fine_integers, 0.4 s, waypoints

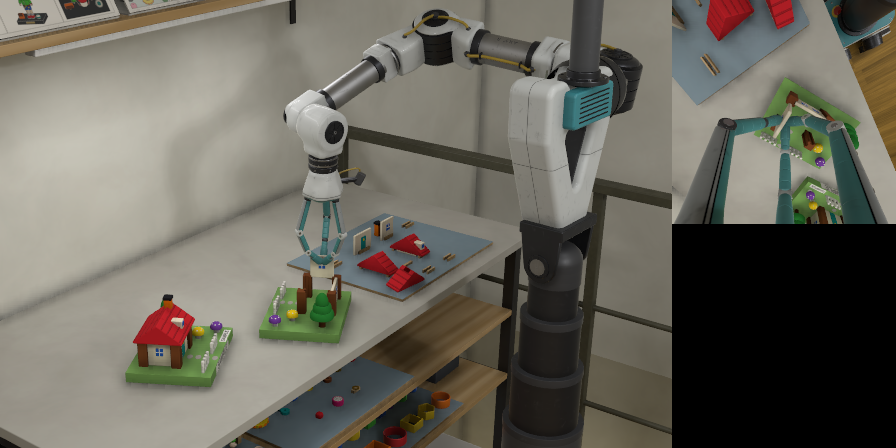R 449 173 111, 5 -4 -100, -55 83 -6, 2, tips 0 -9 199, 4 5 199, -4 5 198. Base. Camera -922 1676 1001, 62 -69 -37, -75 -66 0
44929,17299,11103,-8890,29762,-846,187,0,-879,19880,435,493,19857,-438,499,19795,0,0,0

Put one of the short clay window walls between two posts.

44944,17320,9864,-8897,29758,-837,471,0,565,19329,-890,-571,19151,807,-477,19136,-1,-19,1
